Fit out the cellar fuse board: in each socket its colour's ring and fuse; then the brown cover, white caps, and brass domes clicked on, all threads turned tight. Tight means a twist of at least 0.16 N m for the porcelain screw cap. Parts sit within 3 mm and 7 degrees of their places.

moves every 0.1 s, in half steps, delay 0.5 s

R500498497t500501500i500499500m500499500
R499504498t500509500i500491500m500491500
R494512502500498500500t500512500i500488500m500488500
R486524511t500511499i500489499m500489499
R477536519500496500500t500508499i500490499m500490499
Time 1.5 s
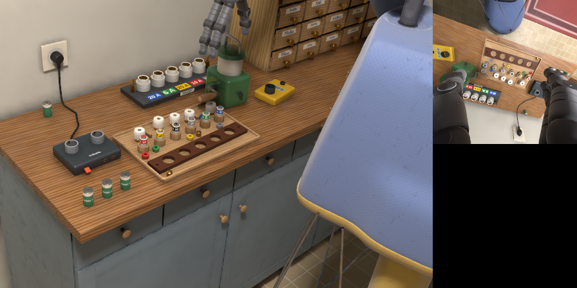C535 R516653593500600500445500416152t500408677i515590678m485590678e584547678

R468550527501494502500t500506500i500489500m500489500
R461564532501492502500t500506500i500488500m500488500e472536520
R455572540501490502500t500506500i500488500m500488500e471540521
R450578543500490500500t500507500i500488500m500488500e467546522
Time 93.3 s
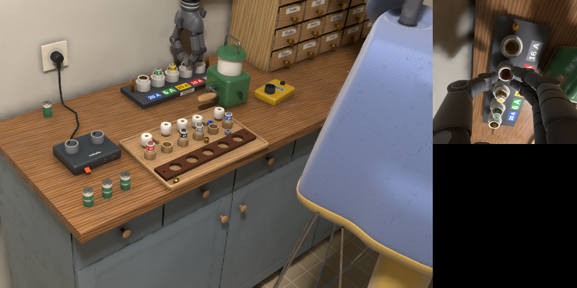C535 R488718689500600500577500436031t500472677i515525678m485525678e588591713

R500474497
R500460490500496500500
R499456477500492500500
R496456454500486500500
R494462427500476500500e481470477
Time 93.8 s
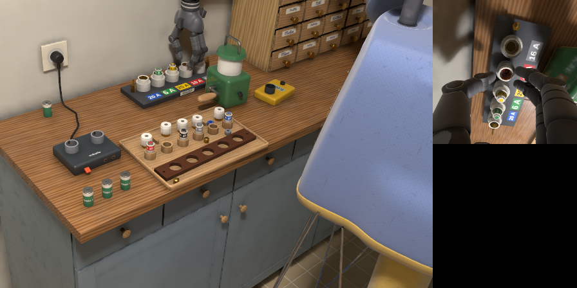C535 R488718689500600500577500436037t500469676i515529678m485529678e588591713

R494468401500466500500
R495474383500460500500
R500486373500458500500
R511494372500458500500e458482467
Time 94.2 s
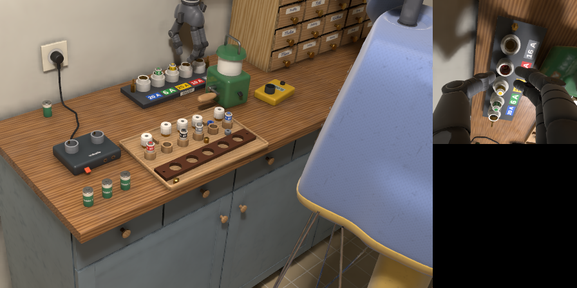C535 R488711687500600500579500439038t500469676i515529678m485529678e589587711

R531500377499456498500e470482473
R553504384499452498500e484484480
R574510398499450498500e498488491
R589516409500448500500e507496502
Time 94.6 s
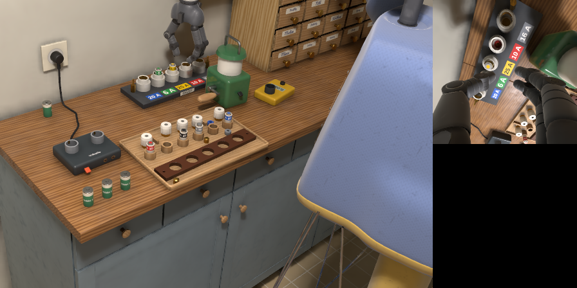C535 R487705669499600500590501457038t500469676i515529678m485529678e584581706

R594528428499448498500e510504510
R592540448499450498500e511514517
R573546466497458500500e507522518
R550552485499470498500
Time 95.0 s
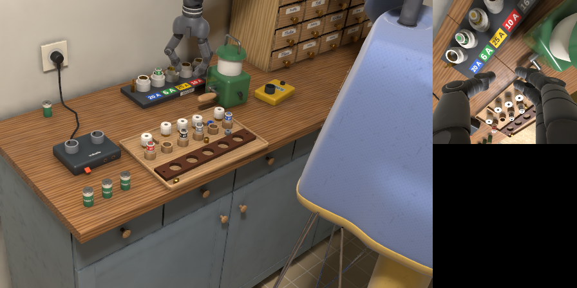C535 R493706644500600501599500488038t500469676i515529678m485529678e577576699

R525548495499482498500
R509534498
R503516497
hold
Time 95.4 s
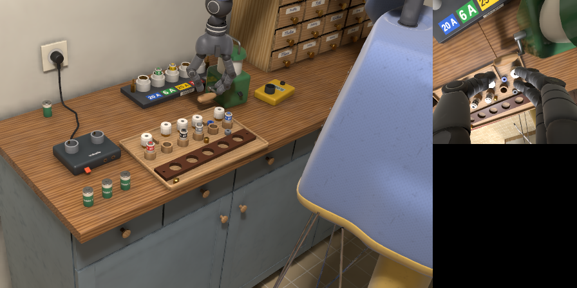C535 R511711629499600501597500525038t500469676i515529678m485529678e578576699

hold
hold
hold
hold
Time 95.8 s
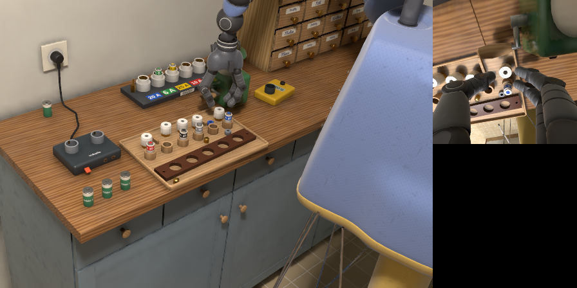C535 R518721627500600500592500540038t500469676i515529678m485529678e576581702

R497506497
R496514498
R496522498
R499526498
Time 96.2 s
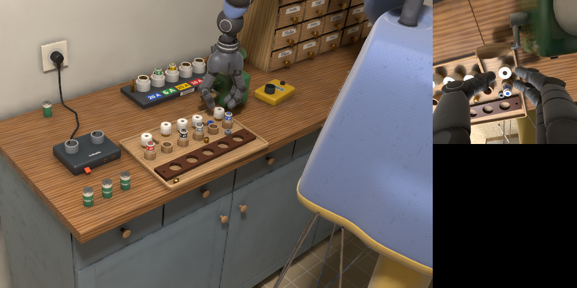C535 R518722627500600500592500539038t500469676i515529678m485529678e576582702

R500524497
R500518497
R502510496e496506501
R502504496
hold
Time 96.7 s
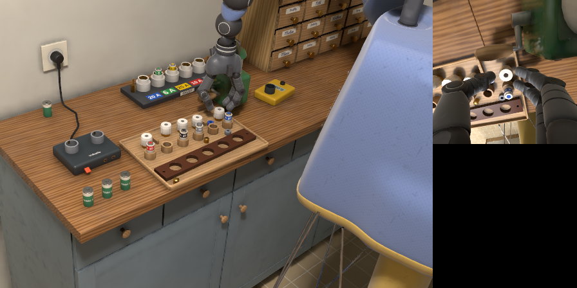C535 R517725627500600500592500539038t500469676i515529678m485529678e574585703

hold
hold
Rt500504500i500494500m500495500
R500498497
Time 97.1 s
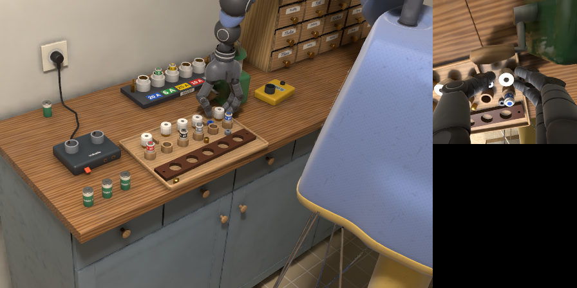C535 R518729627500600500592500539038t500469676i515529678m485529678e572586702

Rt500504500i500494500m500495500
Rt500504501i500494500m500495500
Rt500504501i500494500m500495500
Rt500499500i500499500m500498500
Rt500504498i500497499m500497499
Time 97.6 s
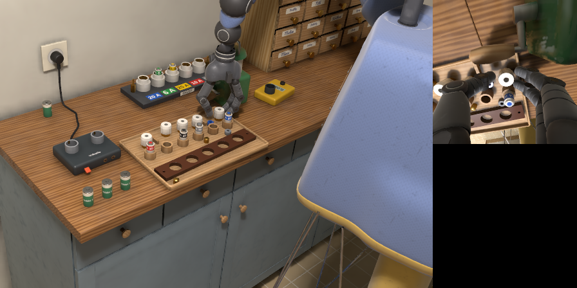C535 R517729627500600500592500539036t500470676i515528678m485529678e572586702

Rt500509496i500494497m500494497
Rt500513496i500491497m500492497
Rm500492497
R500490497
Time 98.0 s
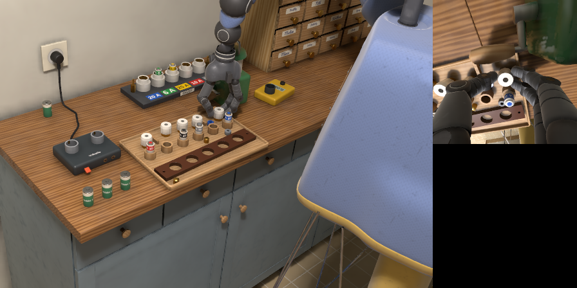C535 R517729627500600500592500539026t500474677i515522679m485523679e572586702

R500476497i500491497m500491497
R500456497
R500434497
R496428495e533458493
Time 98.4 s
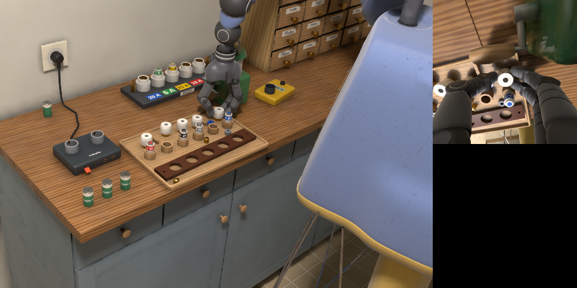C535 R517729627500600500592500539023t500476676i515521678m485522678e572586702

R488438495e521462488
R466452489
R437460487
R414474483
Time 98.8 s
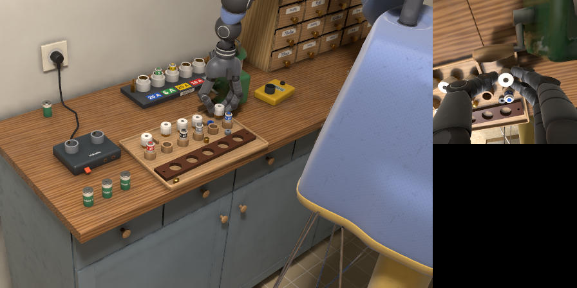C535 R517723627500600500592500539023t500476676i515521678m485522678e576582702

R399490484
R393508487e430514462
R390524492e426522460
R394538494e426534463
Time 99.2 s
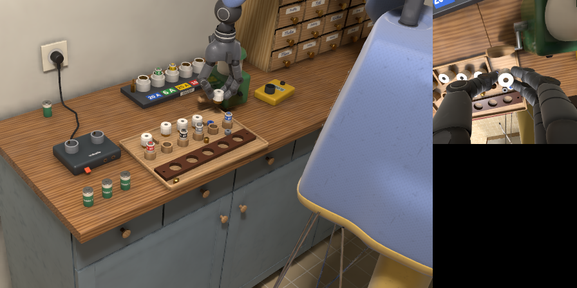C535 R514712627499600500592501539023t500476676i515521678m485522678e578576699

R405552495
R428558497
R456558500
R482546500
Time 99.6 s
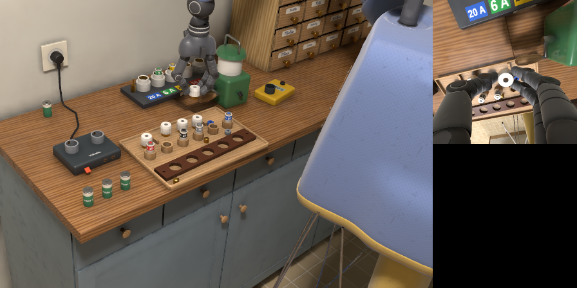C535 R494710624501600500592500539023t500476676i515521678m485522678e565576691

R496528498
R500514497
hold
R500500497
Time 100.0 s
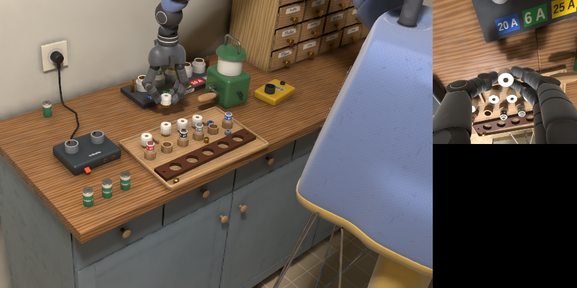C535 R474721623501600500592499539023t500476676i515521678m485522678e551584684

hold
hold
R500504497
R499512498
